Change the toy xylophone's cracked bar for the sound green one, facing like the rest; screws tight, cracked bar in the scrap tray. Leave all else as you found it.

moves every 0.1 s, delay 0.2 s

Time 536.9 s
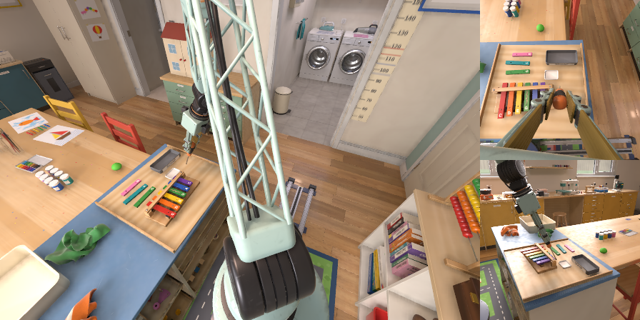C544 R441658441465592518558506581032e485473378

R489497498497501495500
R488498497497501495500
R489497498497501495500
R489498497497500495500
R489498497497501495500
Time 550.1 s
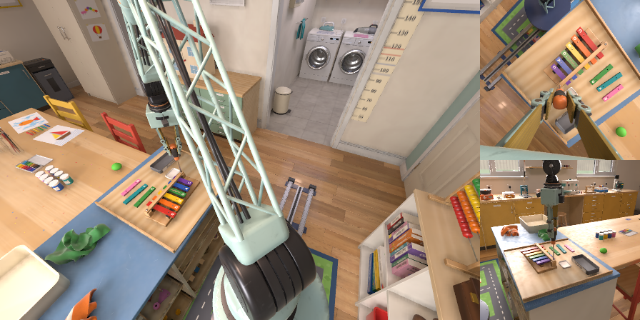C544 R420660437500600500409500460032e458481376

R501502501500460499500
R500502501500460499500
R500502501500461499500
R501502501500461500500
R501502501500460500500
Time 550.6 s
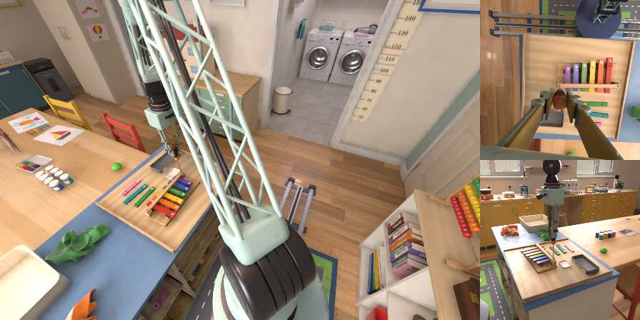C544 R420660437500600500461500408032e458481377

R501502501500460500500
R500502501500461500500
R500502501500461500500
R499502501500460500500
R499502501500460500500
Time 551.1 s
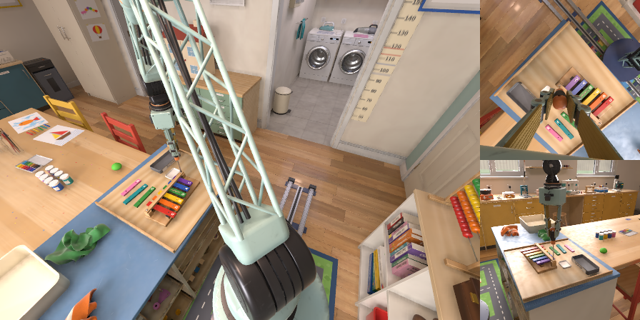C544 R421660438500600500534500406032e458481377

R499502501500466500500
R500502500500472500500
R500502500500480500500
R500502500500487500500
hold
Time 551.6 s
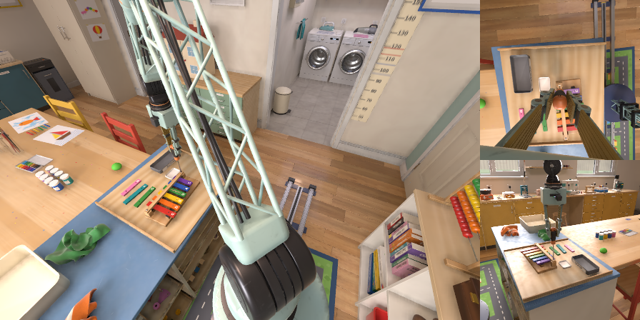C544 R420660438500600500583500444032e458482377

R500502500500498500500
hold
hold
R499500501
R499498501
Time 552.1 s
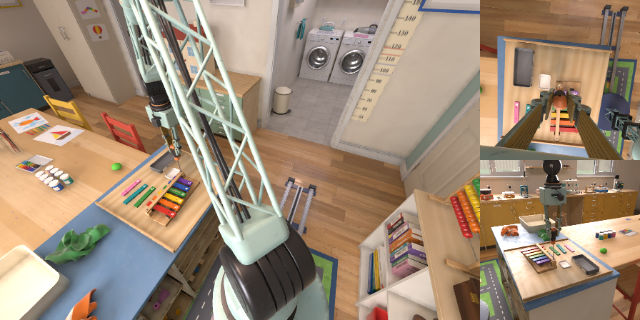C544 R420660438500600501587501451032e458481377

R500496500
R500495500500503500500
R501497499500517500500
R501499499500531500500
R501500499500538500500
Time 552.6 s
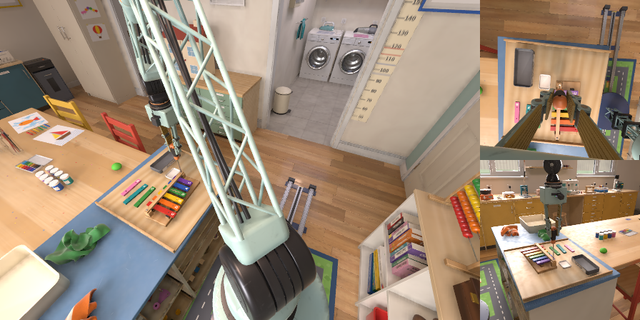C544 R420658439500600500585500447032e459481376

R500500499500538500500
R500500499499538500500
R500499499499539500500
R500499499500539500500
R500500499500538500500
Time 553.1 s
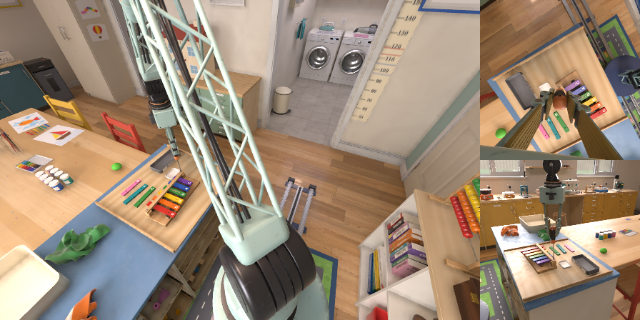C544 R421659438500600500528500404032e459481376

R499500499500538500500
R499500499500539500500
R499500498500539500500
R500500499500539500500
R499500499500539500500
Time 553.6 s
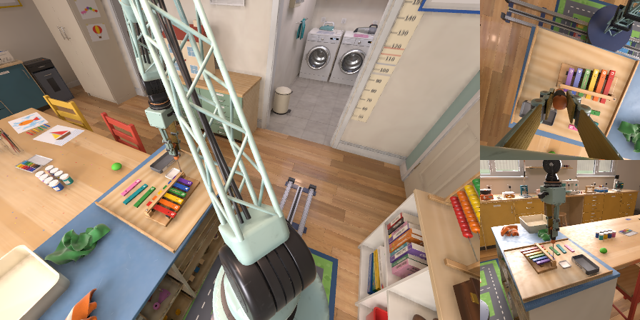C544 R420659437500600500455500411032e458481376

R499500499500538500500
R499500500500539500500
R499499500500539500500
R499499500500539500500
R498500500500539500500
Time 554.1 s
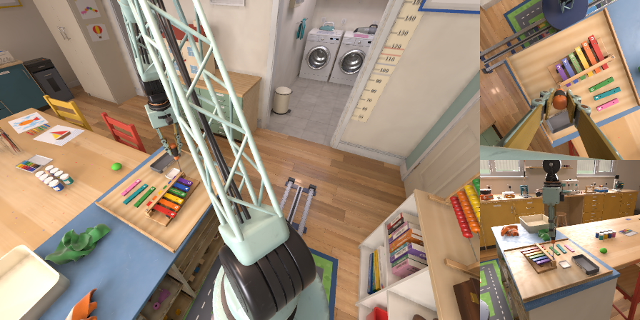C544 R420659437500600500406500465032e458481375

R498500500500538500500
R499500500500539500500
R499500501500539501500
R499500501500539501500
R499500501500539500500
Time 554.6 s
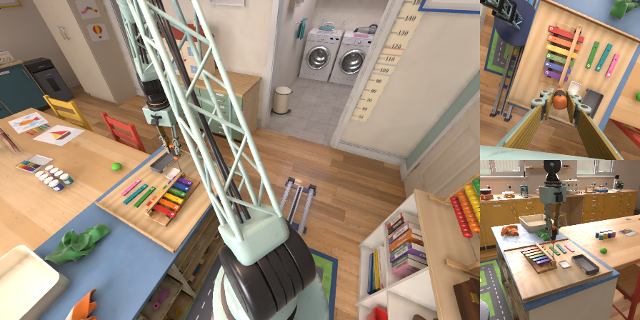C544 R419658437501600500405501532032e458481375

R499499501500539500500
R500500501500539500500
R500500501500539500500
R500500501500539500500
R500500501500539500500
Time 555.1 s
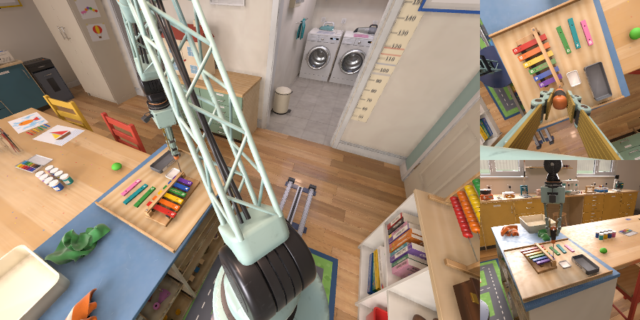C544 R419659438500600500459500591032e458481376

R500500501500539500500
R500500502500540500500
R501499501500538500500
R501499501500531500500
R501500500501524500500
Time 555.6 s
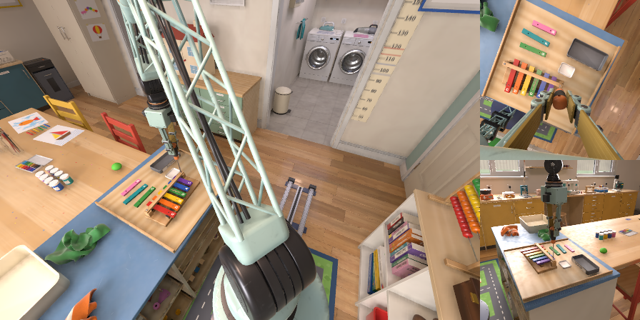C544 R419659438500600500526500597032e458481376

R500500500500516500500
R500500500500509500500
hold
hold
R500499500500500500500
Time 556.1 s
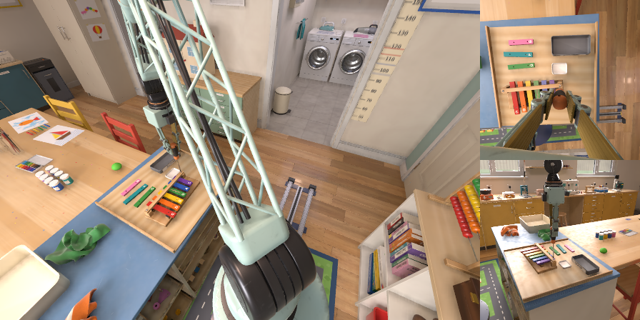C544 R419658438500600500562500578032e458481376

hold
R500500500
R501502501
R501503501
R501505501
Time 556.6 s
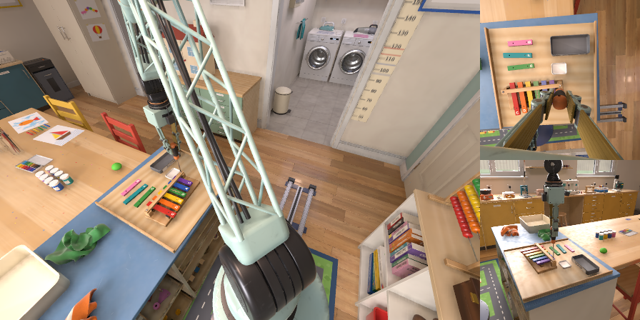C544 R419659439500600500563500578032e458481376

R500505500500494500500
R500503499500478500500
R499502499500464500500
R499502499500459500500
R499502499500459500500
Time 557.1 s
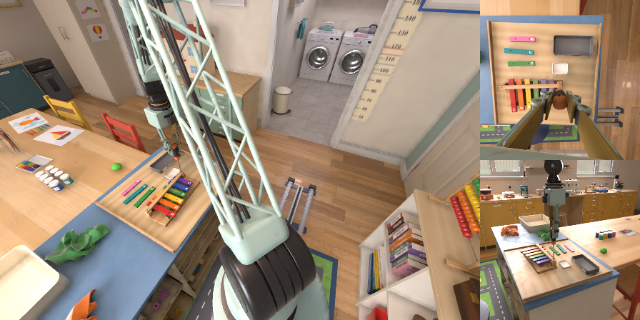C544 R419660439500600500551500586032e458482377

R500502498500459500500
R500502498500460500500
R500502498500461500500
R500502498500461500500
R500502499500460499500
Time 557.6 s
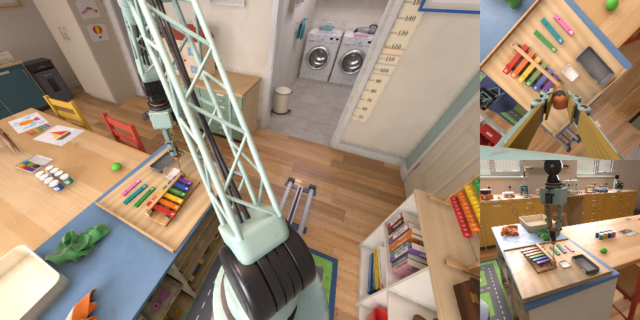C544 R419660438500600500469500595032e457482377

R500502499500460499500
R501502499499460499500
R501502499500461500500
R501502499500461500500
R501502499500460499500
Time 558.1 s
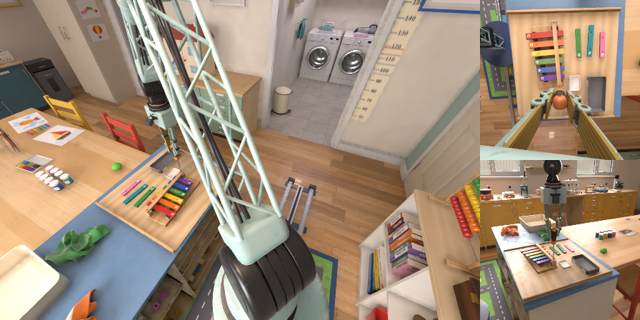C544 R419660438500600500412499548032e458481376

R501502500500460499500
R501502500500461499500
R501502500500461499500
R501502500500460499500
R502502500500460499500
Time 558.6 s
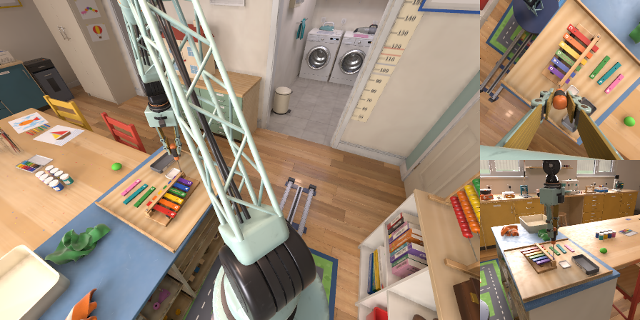C544 R420660437500600500403500476032e458481376

R502502500500460500500
R502502500500460499500
R501502501500461499500
R500502501500461499500
R501502501500460499500
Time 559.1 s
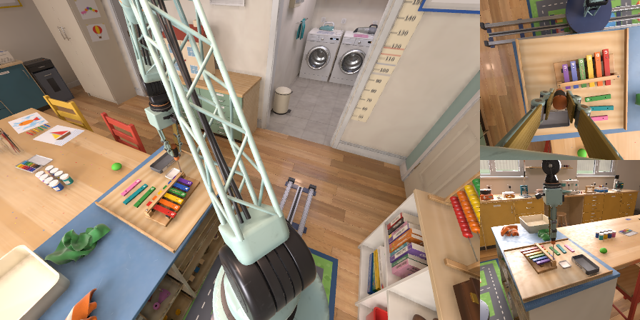C544 R420660437499600500446500416032e458481376

R501502501500460499500
R501502501500461499500
R501502501500461500500
R500502500500460500500
R500502501500460499500
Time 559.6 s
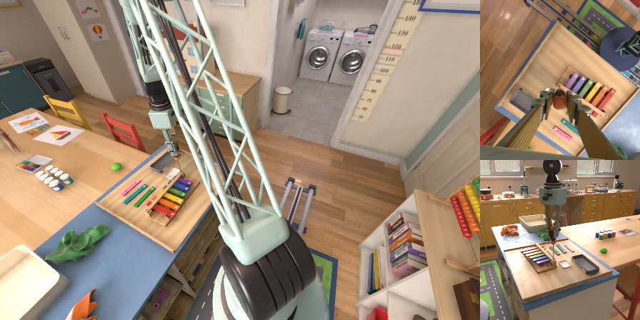C544 R421660438500600500511500401032e458482377

R500502501500461499500
R500502501500465500500
R500502500500471500500
R499502500500479499500
R499502500500487499500
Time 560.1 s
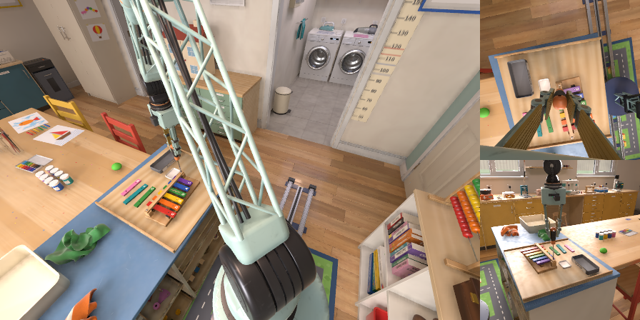C544 R421660439500600500577500437032e458482377

R500502500500493500500
hold
hold
hold
R500500499
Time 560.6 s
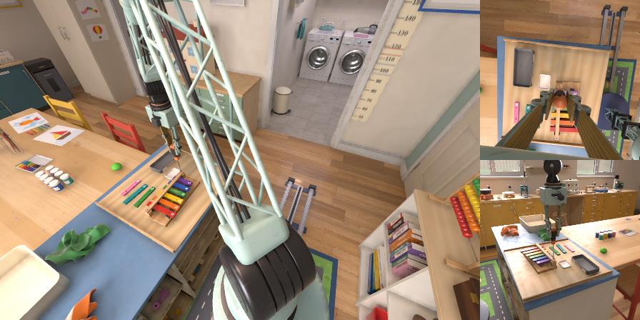C544 R421660439500600500587500451032e458482377

R500498499
R500496500
R500495500499503500500
R501497500499517500500
R501499499500531500500
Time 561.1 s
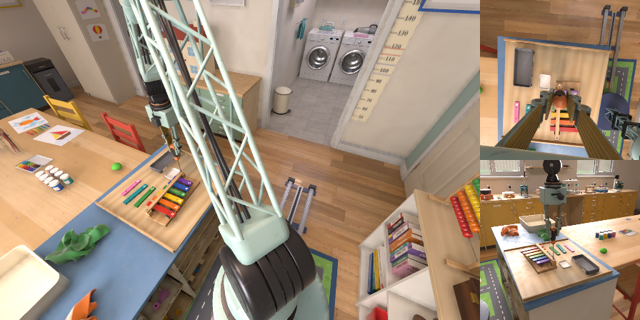C544 R421659439500600500587500451032e459481376

R500500499500537500500
R500500499500539500500
R500500499500539500500
R500500498500538500500
R500499498500538499500
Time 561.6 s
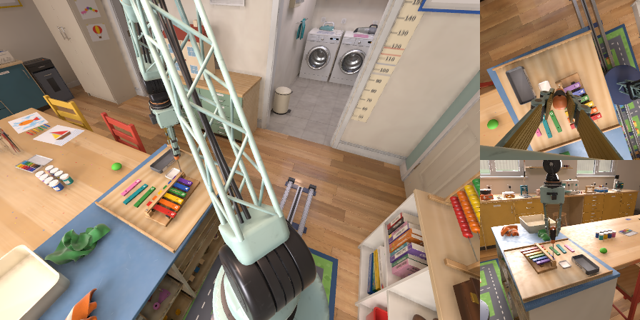C544 R421658438500600500542500409032e459481376

R500499499500539499500
R499500499500539500500
R499500499500539500500
R499500499500539500500
R499500499500539500500
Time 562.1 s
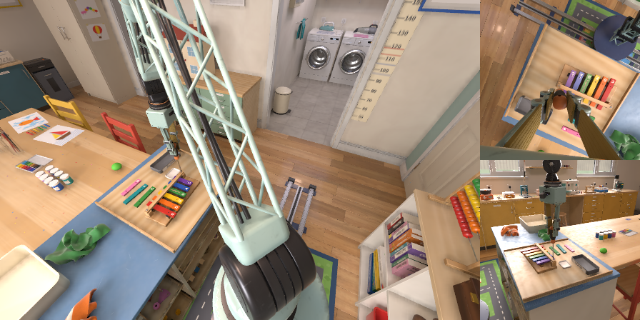C544 R421658437500600500469500405032e458480376

R499500499500539500500
R499500500500539501500
R499499500500539501500
R499499500500539500500
R498500500500538500500
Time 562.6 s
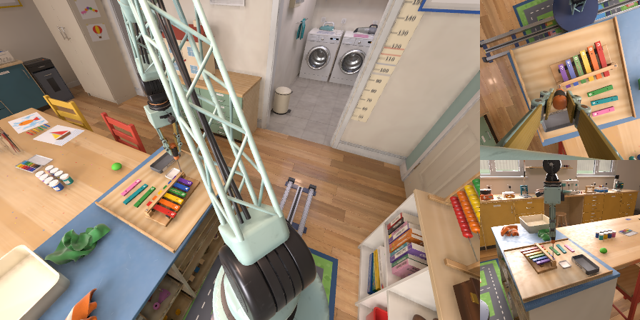C544 R420658437500600500412500452032e458480375

R498500500500539500500
R499500500500539500500
R499500500500539500500
R499500501500539500500
R499499501500539500500
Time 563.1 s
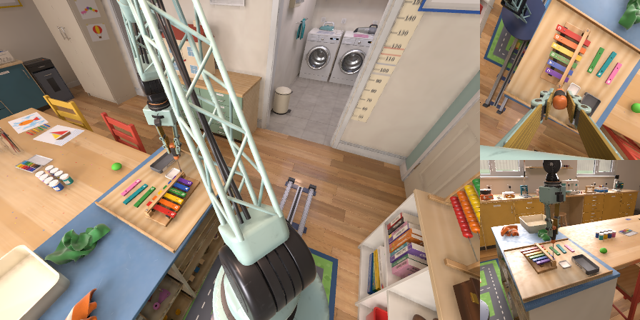C544 R419658437500600500401500517032e458481375

R499500501500538500500
R499500501500539501500
R499500502500539501500
R500499502500539500500
R500500501500539500500
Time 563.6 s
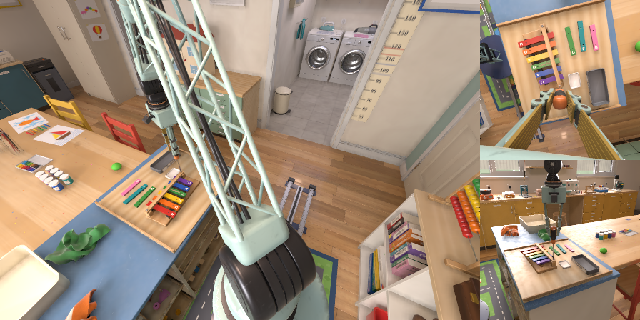C544 R419658437500600500440500580032e458481376

R500500501500540500500
R501500501500541500500
R501500501500541500500
R501500501500537500500
R501500501500531500500
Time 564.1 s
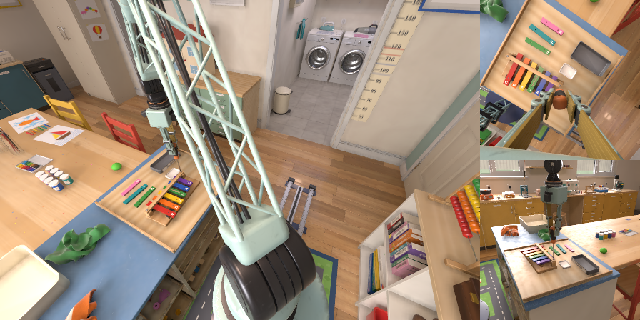C544 R419658438500600500520500598032e458481376

R500500501500523500500
R500500500500515500500
R500499500500508500500
hold
R501500500500501500500
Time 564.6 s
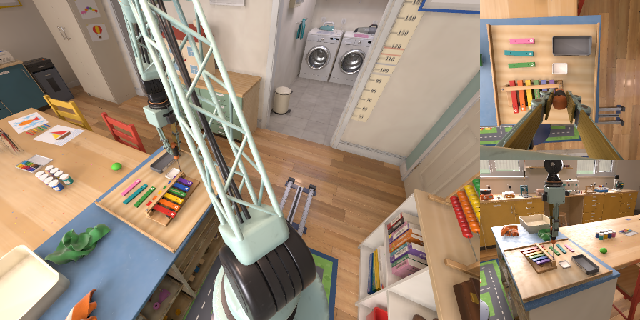C544 R419658439500600500562500579032e458481376

hold
R500500500
hold
R501501501
R501503501
R501505500
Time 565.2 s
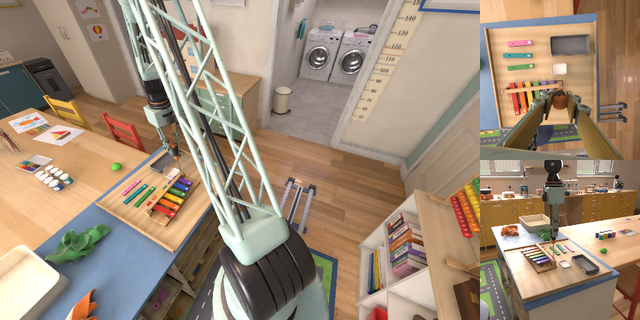C544 R419658439500600500563500578032e458481376

R500505499500492500500
R499503499500476500500
R499502499500464500500
R499502499500459500500
R500502499500458500500
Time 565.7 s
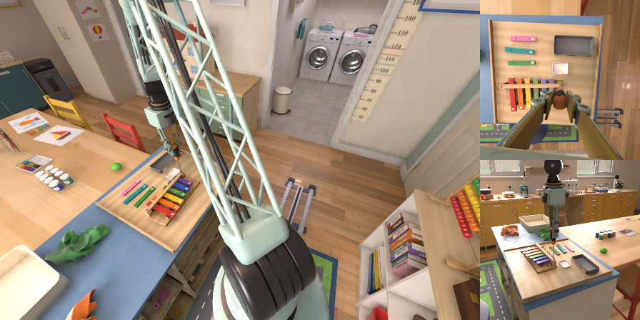C544 R419660439500600500543500590032e458482377

R500502499500460500500
R500502498500461500500
R500502498500461500500
R500502498500460499500
R500502499500460499500
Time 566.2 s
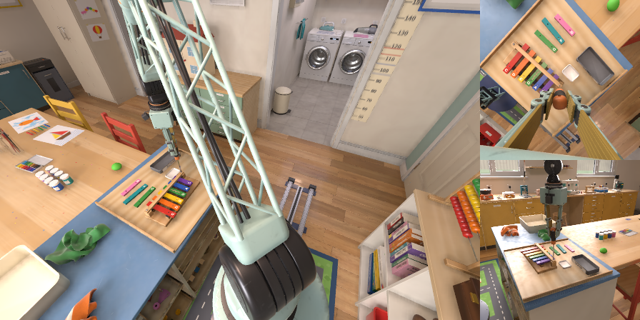C544 R419660438499600500468500595032e458482377

R500502499500460500500
R501502499499461500500
R501502499499461500500
R501502499500461499500
R501502499500460499500
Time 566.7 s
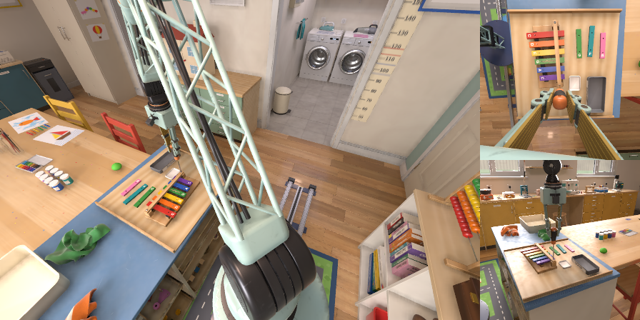C544 R419660438499600500415499553032e458481376

R501502499500460499500
R501502500499460499500
R502502500500461500500
R502502500500461499500
R501502500500460499500
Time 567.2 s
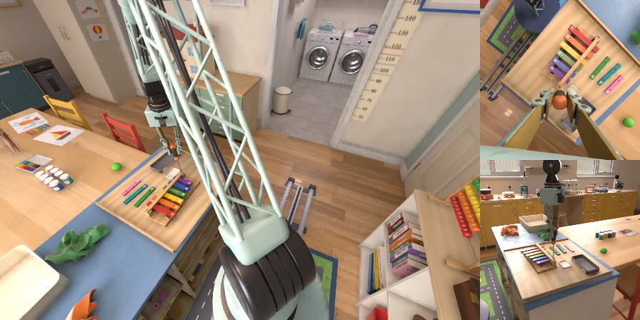C544 R420660437500600500402500481032e458481376

R501502500500460499500
R501502500500461499500
R502502500500461500500
R501502501500460499500
R501502501500460499500
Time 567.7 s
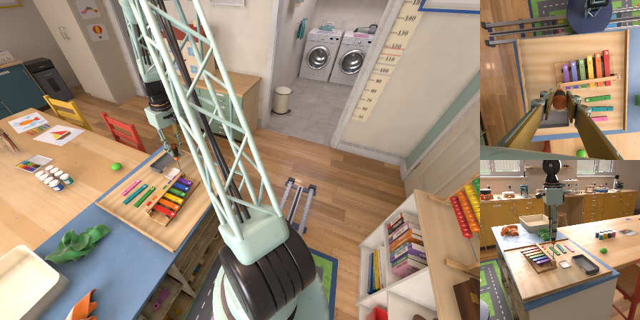C544 R420660437499600500447500415032e458481376

R500502501500461499500
R501502501500461499500
R500502501500460500500
R500502501500460500500
R500502501500461499500
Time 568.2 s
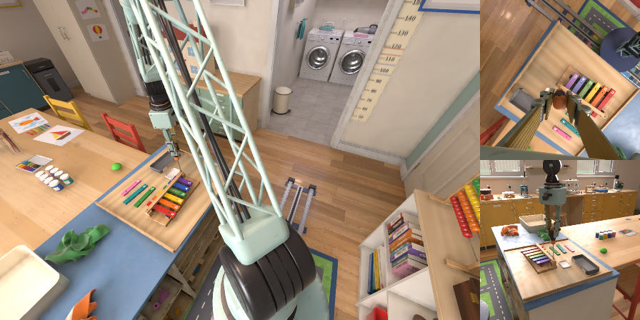C544 R421660438500600500512500401032e458481377

R500502501500461499500
R500502500500465500500
R500502500500471500500
R500502500500480500500
R500502500500488499500
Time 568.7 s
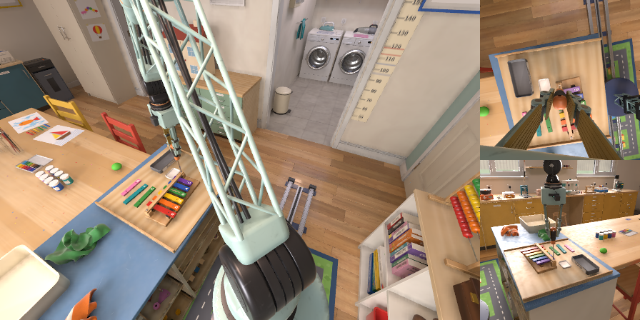C544 R421660439500600500578501438032e458481377

R500502500500494500500
hold
hold
R500500500
R500498500
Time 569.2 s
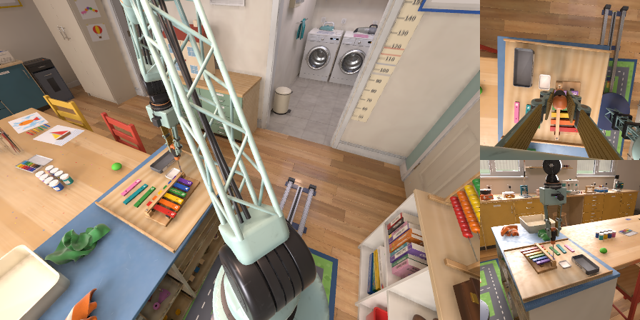C544 R421660439499600500587501451032e459481377

R500496500
R500495500500502499500
R500497499500516499500
R500499499500532500500
R501500499500538500500
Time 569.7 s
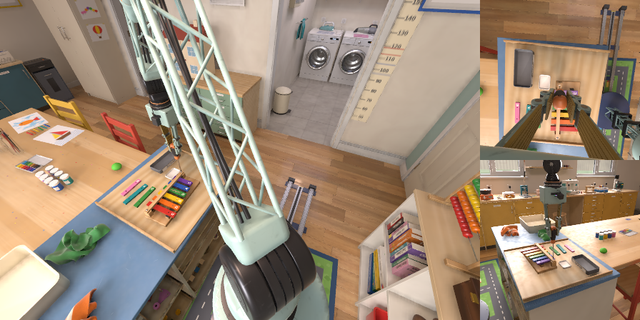C544 R421658438500600500582500442032e459481376

R501500499499538500500
R500500499500538500500
R500499499500539500500
R500499498500539500500
R500500499500539500500
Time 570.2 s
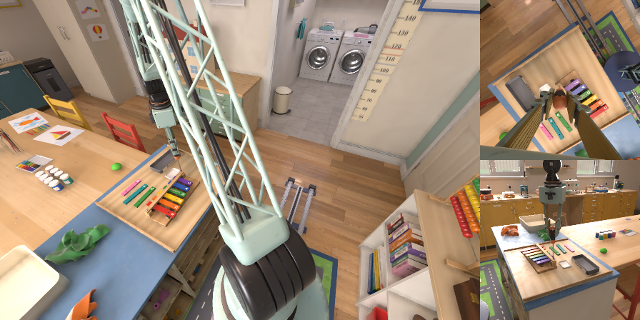C544 R421658438500600500529500404032e459481376

R499500499500539500500
R499500499500539500500
R499500499500538500500
R499500499500539500500
R499500499500539500500
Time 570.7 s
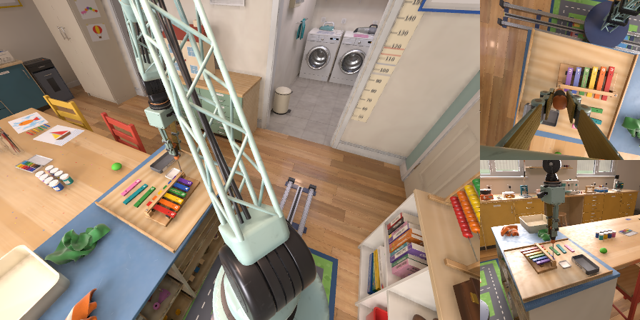C544 R421658437500600500449500414032e459480375

R499499499500539500500
R499499500500539501500
R499500500500539501500
R499500500500538500500
R498500500499539500500
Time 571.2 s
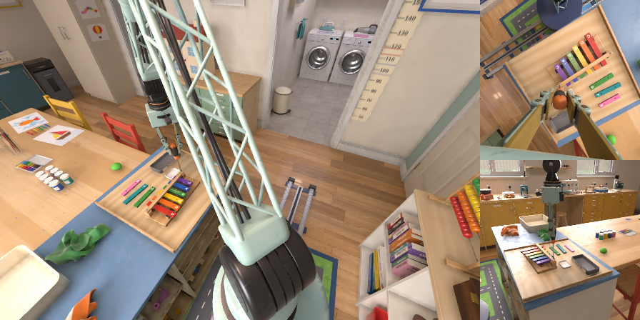C544 R420658437500600500406500465032e458480375

R498500500500539500500
R499500501500539500500
R499500501500539500500
R499499501500539500500
R499500501500539500500
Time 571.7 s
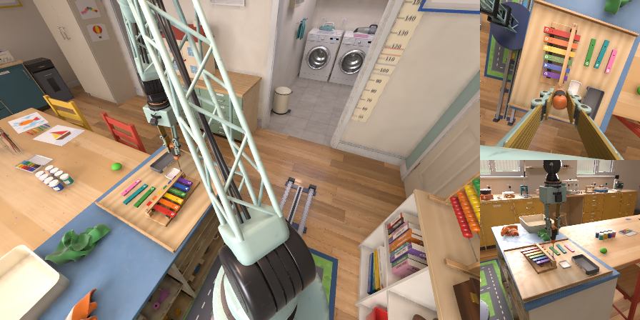C544 R419658437500600500411500545032e458481376

R499500501500538500500
R500500501500539500500
R500500501500539500500
R500500501501539500500
R500500501501539500500
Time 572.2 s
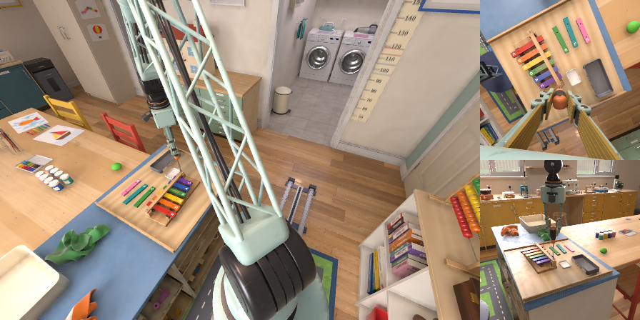C544 R419658438500600500466500594032e458481376

R500499501500539500500
R501499502500540500500
R501500501500538500500
R501500500500532500500
R501500501500524500500
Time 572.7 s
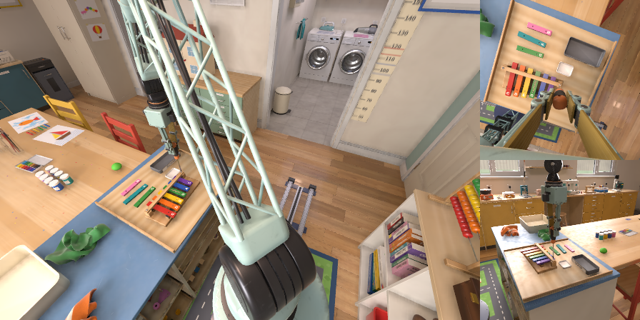C544 R419658438500600500533500594032e458481376

R500500501500515500500
R500500500500509500500
hold
hold
R499501500500500500500
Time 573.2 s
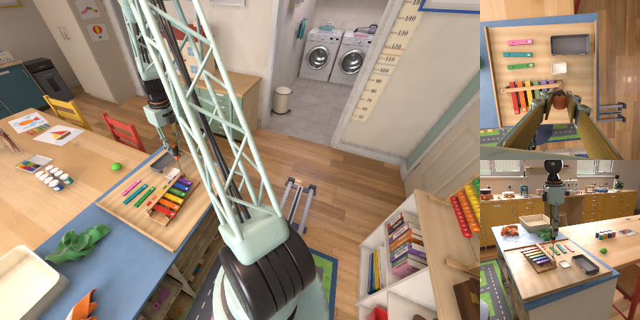C544 R420658439500600500563500578032e458481376

R498502501
R499504501
R500505500500497500500
R500504499500483501500
R499503499500467501500
